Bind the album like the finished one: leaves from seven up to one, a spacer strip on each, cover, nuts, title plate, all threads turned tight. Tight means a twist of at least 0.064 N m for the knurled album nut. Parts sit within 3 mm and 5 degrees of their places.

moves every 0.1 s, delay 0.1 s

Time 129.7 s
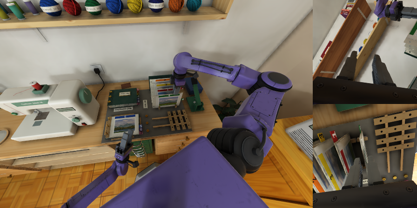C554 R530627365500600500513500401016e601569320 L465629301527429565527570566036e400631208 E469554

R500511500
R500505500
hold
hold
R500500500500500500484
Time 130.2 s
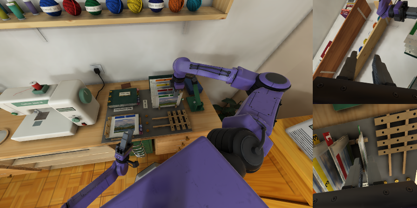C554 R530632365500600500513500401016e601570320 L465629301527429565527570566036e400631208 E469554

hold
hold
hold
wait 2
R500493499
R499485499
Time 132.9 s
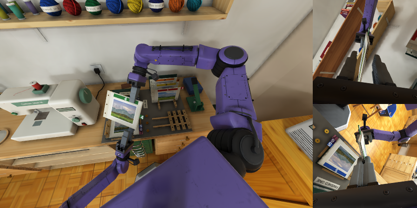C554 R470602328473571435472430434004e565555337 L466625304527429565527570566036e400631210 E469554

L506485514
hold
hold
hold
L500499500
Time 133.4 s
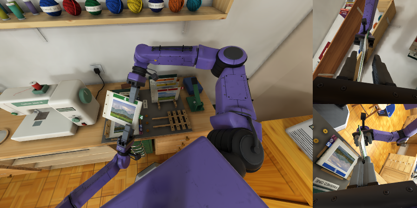C554 R470602328473571435473429435004e564556337 L468621308527429565527570566036e401631213 E469554

L500499500500500500464
hold
hold
R500499500
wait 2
R500500500500500500526
hold
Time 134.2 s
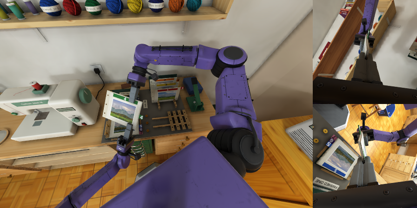C554 R470602328473571435473429435004e564556337 L468621308527429565527570566004e401631213 E469554

hold
hold
R501497502 L500500499
R503492506e502502500 L500501499
R507487512501501500500 L499503498499500500500
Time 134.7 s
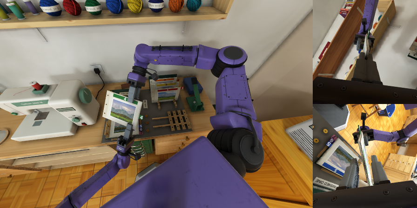C554 R470601328473571435473429435030e564556337 L468621308527429565527570566004e401631213 E469554

R511483518501502499500 L498507496498499500500
R517486520503506496500 L497510497494496500500
R523494517505511493500 L497513500488493500500
R529503512508515490500 L497515504483490501500
R532509508509518488500 L498516507480489501500
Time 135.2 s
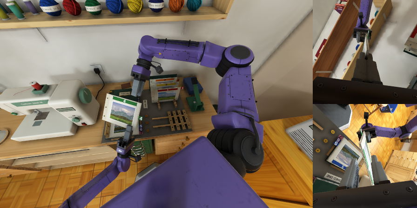C554 R476597334471574439465433435030e568554336 L467624308524435572525576561004e401632210 E469554

R534513507510519487497 L498516508479488501500
R534517506510520487500 L498517508478488501500
R535522504510519487500 L497517508478487501500
R535529501510519487500e533511485 L498517507478487501500
R536535499510519487500 L498517507478487501500
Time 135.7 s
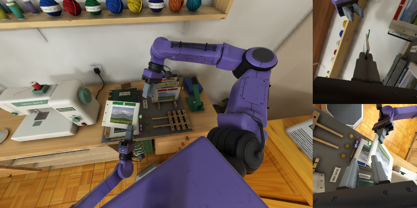C554 R490603337472586458438450440030e582553330 L465631311510459591515591539004e403633203 E469554

R537540498510520486500 L497517506478487501500
R537542497510520486500 L497517506478487501500
R537543496510520486500 L497517506478487501500
R537543496510520487500 L497519505481489501500
R538543496510520487500 L498522503485492501500
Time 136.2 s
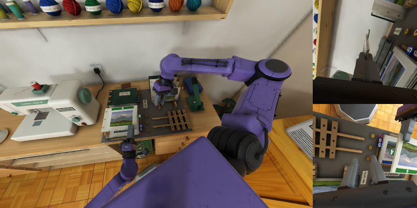C554 R504619336480595477415471455027e594559324 L464637314493488599510599512004e411638197 E469554

R538543495510519487500 L499523502490495500500
R538543495510519486500 L499521501
R536543495510518487500 L500516500
R532545496509517488500
R526547497507513491500
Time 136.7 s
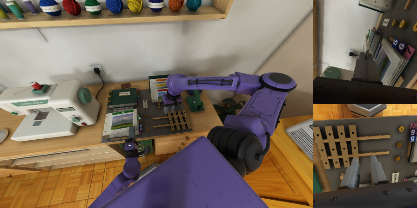C554 R519637334493600494403492477027e603568318 L464645315487500599509600502004e416640197 E469554

R516548498505509494500 L500502500
R509542499
R503530499
R501517499
hold
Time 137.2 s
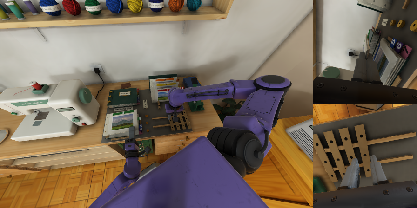C554 R525653334500600500401500487027e603571318 L464646314487500599509600501004e416640196 E469554

hold
hold
hold
R500505500
R499510500
R499517500
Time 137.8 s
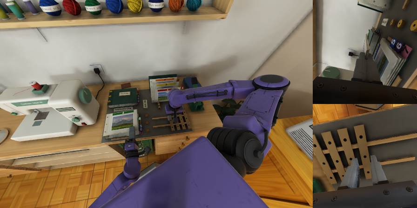C554 R525655334500600500401500487027e602571319 L464646315487500599509600501004e416640197 E469554

R499521501e491501509
R500519501
R500514500
hold
hold
